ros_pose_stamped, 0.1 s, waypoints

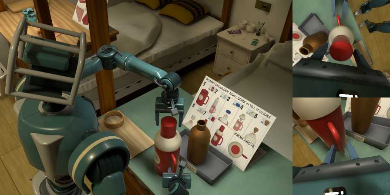R 397 -194 114, 58 64 -51, 74 -67 0, 36. L 439 -97 302, 0 -1 -100, -70 71 -1, 82. Base. Camera -194 -727 1156, 49 60 -63, 77 -63 0
right_pose: {position: {x: 0.3972, y: -0.1944, z: 0.1144}, orientation: {x: -0.792, y: -0.354, z: -0.455, w: 0.202}}
right_gripper: {position: 0.0364}
left_pose: {position: {x: 0.4389, y: -0.0971, z: 0.3018}, orientation: {x: 0.381, y: -0.925, z: 0.006, w: 0.003}}
left_gripper: {position: 0.0816}
base: {forward: 0.0000, left: 0.0000, turn_left: 0.000}

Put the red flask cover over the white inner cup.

right_pose: {position: {x: 0.3774, y: -0.2186, z: 0.1394}, orientation: {x: -0.793, y: -0.352, z: -0.456, w: 0.201}}
left_pose: {position: {x: 0.4390, y: -0.0970, z: 0.3330}, orientation: {x: 0.381, y: -0.925, z: 0.004, w: 0.000}}
base: {forward: -0.0002, left: 0.0006, turn_left: 0.000}
